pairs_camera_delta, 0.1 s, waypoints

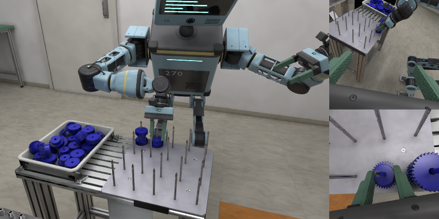R -29 111 933, -8 99 -9, -99 -8 9, 33. L 427 -129 842, -88 42 22, -3 -52 86, 110. Base. Camera 555, 3 -90 -44

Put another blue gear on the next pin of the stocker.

R: position x=+1 y=+1 z=+1 rotation rx=+0.0 ry=-0.1 rz=+0.0 grip=-33 | L: position x=+0 y=+0 z=+0 | base forward=+0 left=+0 turn_left=+0.0
